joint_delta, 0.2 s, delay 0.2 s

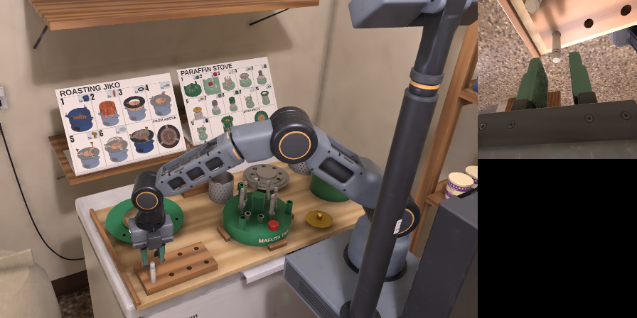R joints -62 47 75 0 58 73, 322 493 130, 0 0 -100, -18 -98 0, 28. Torso joints 566. Base. Camera -493 789 925, 72 -47 -52, -52 -85 5

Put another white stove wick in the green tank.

R501522502500475498500 B500500500
